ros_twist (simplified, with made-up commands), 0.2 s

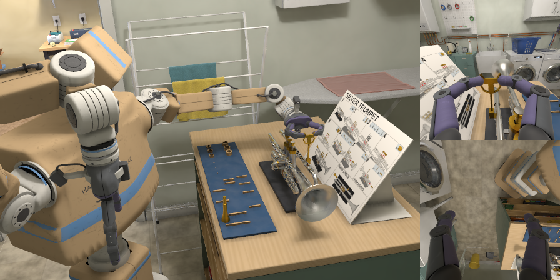R 297 -259 319, 0 0 -100, -57 82 0, 126, tips 0 -74 146, 0 74 147. L 503 440 215, 56 -83 0, -83 -56 0, 23, tips 0 21 130, 0 -19 130. Base. Camera 728 -716 784, -40 80 -44, 91 42 -6

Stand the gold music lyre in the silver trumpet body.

right_twist: {linear: {x: 0.000, y: 0.000, z: 0.000}, angular: {x: 0.00, y: 0.00, z: 0.00}}
right_gripper: {position: 0.126}
right_thumb: {thumb_x: 0.000, thumb_y: 0.000, thumb_z: 0.000}
right_index: {index_x: 0.000, index_y: 0.000, index_z: 0.000}
left_twist: {linear: {x: -0.001, y: 0.000, z: -0.011}, angular: {x: 0.00, y: 0.00, z: 0.00}}
left_gripper: {position: 0.009}
left_thumb: {thumb_x: 0.000, thumb_y: 0.000, thumb_z: 0.000}
left_index: {index_x: 0.000, index_y: 0.000, index_z: 0.000}
cmd_vel: {linear: {x: 0.000, y: 0.000}, angular: {z: 0.00}}
